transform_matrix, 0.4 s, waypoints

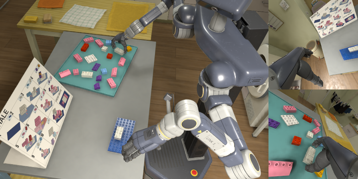R 387 -455 39, 0 0 -100, 73 -68 0, 75, tips 15 1 124, 23 92 125, 7 91 125, -10 40 66, -21 39 60. L 390 404 281, 0 0 -100, -100 0 0, 96, tips 15 12 123, 21 -106 124, 4 -106 125, -13 -107 122, -28 -104 102. Base. Camera 508 794 1034, -13 -66 -74, -99 13 5
right matrix: 0.679 0.734 0.002 0.387 0.734 -0.679 0.000 -0.455 0.001 0.002 -1.000 0.039; gripper: 0.075; thumb: 0.015 0.001 0.124; index: 0.023 0.092 0.125; middle: 0.007 0.091 0.125; ring: -0.010 0.040 0.066; little: -0.021 0.039 0.060
left matrix: 0.000 -1.000 -0.003 0.390 -1.000 0.000 -0.002 0.404 0.002 0.003 -1.000 0.281; gripper: 0.096; thumb: 0.015 0.012 0.123; index: 0.021 -0.106 0.124; middle: 0.004 -0.106 0.125; ring: -0.013 -0.107 0.122; little: -0.028 -0.104 0.102
base: 0.000 0.000 0.000

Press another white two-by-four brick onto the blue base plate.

right matrix: 0.679 0.734 0.003 0.387 0.734 -0.679 0.000 -0.454 0.002 0.003 -1.000 0.030; index: 0.023 0.093 0.125; middle: 0.007 0.092 0.125
left matrix: 0.001 -1.000 -0.002 0.390 -1.000 -0.001 -0.002 0.404 0.002 0.002 -1.000 0.281
